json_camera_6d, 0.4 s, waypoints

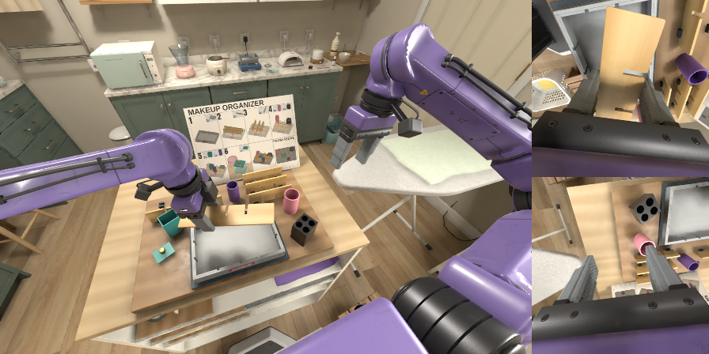R 198 -42 456, -12 73 68, -92 17 -34, 67. L -137 95 478, 15 64 75, 3 -76 65, 54. Base. Camera 586, 0 -70 -71
{"right": {"position": [0.198, -0.042, 0.456], "rotation": [0.369, 0.663, -0.652, -0.922, 0.174, -0.345], "gripper": 0.067}, "left": {"position": [-0.137, 0.095, 0.478], "rotation": [-0.988, 0.076, 0.137, 0.031, -0.762, 0.647], "gripper": 0.054}, "base": [0.000, 0.000, 0.000]}

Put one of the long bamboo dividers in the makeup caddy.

{"right": {"position": [0.080, -0.033, 0.419], "rotation": [0.370, 0.663, -0.651, -0.813, -0.108, -0.573], "gripper": 0.042}, "left": {"position": [-0.130, 0.070, 0.471], "rotation": [-0.726, -0.292, 0.623, 0.519, -0.826, 0.218], "gripper": 0.044}, "base": [0.000, 0.000, 0.000]}
